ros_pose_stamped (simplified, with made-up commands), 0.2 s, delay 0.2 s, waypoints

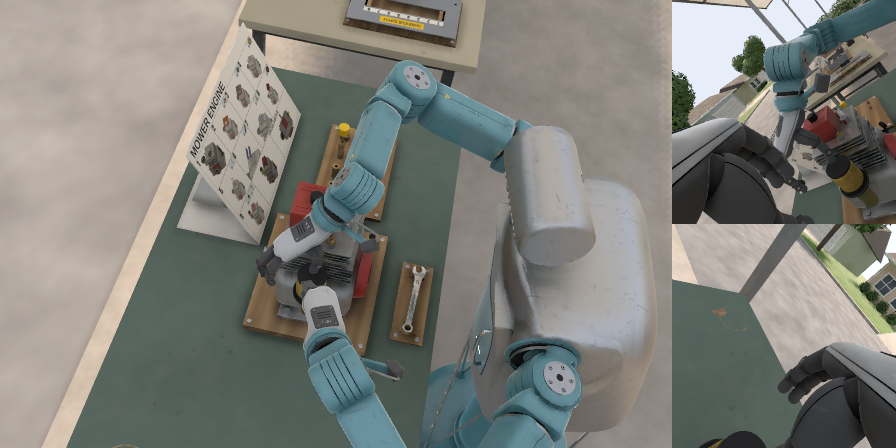R 541 64 1017, 2 1 -100, 89 45 2, 64, tips 16 7 125, 21 87 125, 4 86 125. L 479 211 1128, 12 -32 -94, -35 87 -34, 41, tips 15 -19 125, 21 -74 126, 4 -74 125. Base. Camera 459 779 2169, 1 -59 -81, -99 -14 9
right_pose: {position: {x: 0.5410, y: 0.0641, z: 1.0170}, orientation: {x: 0.523, y: 0.852, z: 0.007, w: 0.006}}
right_gripper: {position: 0.0645}
right_thumb: {thumb_x: 0.0156, thumb_y: 0.0072, thumb_z: 0.1246}
right_index: {index_x: 0.0214, index_y: 0.0869, index_z: 0.1253}
right_middle: {middle_x: 0.0038, middle_y: 0.0864, middle_z: 0.1254}
left_pose: {position: {x: 0.4791, y: 0.2114, z: 1.1279}, orientation: {x: -0.188, y: 0.967, z: -0.171, w: 0.031}}
left_gripper: {position: 0.0406}
left_thumb: {thumb_x: 0.0152, thumb_y: -0.0187, thumb_z: 0.1246}
left_index: {index_x: 0.0214, index_y: -0.0744, index_z: 0.1257}
left_middle: {middle_x: 0.0043, middle_y: -0.0742, middle_z: 0.1254}
base: {forward: 0.0000, left: 0.0000, turn_left: 0.000}

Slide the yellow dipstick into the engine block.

right_pose: {position: {x: 0.5419, y: 0.0395, z: 1.0405}, orientation: {x: 0.521, y: 0.853, z: 0.010, w: 0.012}}
right_gripper: {position: 0.0409}
right_thumb: {thumb_x: 0.0156, thumb_y: 0.0190, thumb_z: 0.1247}
right_index: {index_x: 0.0214, index_y: 0.0736, index_z: 0.1253}
right_middle: {middle_x: 0.0038, middle_y: 0.0733, middle_z: 0.1255}
left_pose: {position: {x: 0.4791, y: 0.2112, z: 1.1273}, orientation: {x: -0.188, y: 0.967, z: -0.171, w: 0.031}}
left_gripper: {position: 0.0405}
left_thumb: {thumb_x: 0.0150, thumb_y: -0.0184, thumb_z: 0.1245}
left_index: {index_x: 0.0214, index_y: -0.0751, index_z: 0.1256}
left_middle: {middle_x: 0.0034, middle_y: -0.0748, middle_z: 0.1254}
base: {forward: 0.0002, left: -0.0003, turn_left: 0.000}
